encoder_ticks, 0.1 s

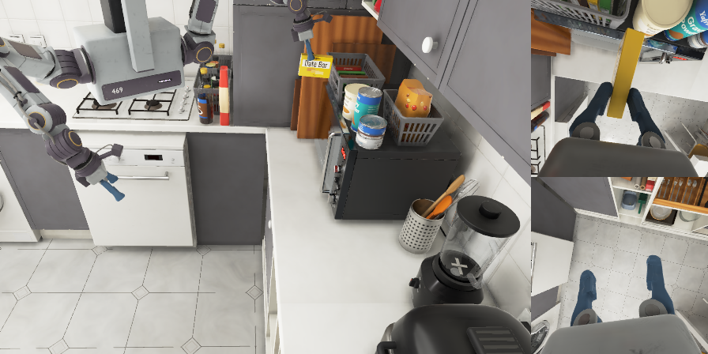R joints 137 42 17 109 15 -31 73, 395 -217 306, 8 48 -87, 99 -11 3, 72. L joints 163 1 -62 101 -24 -48 17, 301 522 517, 19 26 -95, 81 -59 0, 20. Torso joints 830. Base. Camera 1250 -358 957, -63 48 -61, 57 82 5
3611,2520,2242,3291,2219,1695,2878,72,3901,2064,1348,3195,1778,1507,2236,20,830,0,0,2048

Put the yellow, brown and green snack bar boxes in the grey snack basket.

3611,2520,2242,3291,2219,1696,2878,72,3901,2064,1348,3195,1777,1508,2236,0,830,-46,30,2048
